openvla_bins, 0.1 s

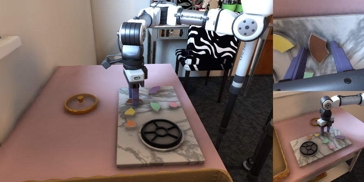R -10 26 696, 1 86 51, -23 -49 84, 44. Base. Camera 413, 0 -86 -51

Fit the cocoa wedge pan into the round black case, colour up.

128 128 128 128 127 127 65 128 128 128
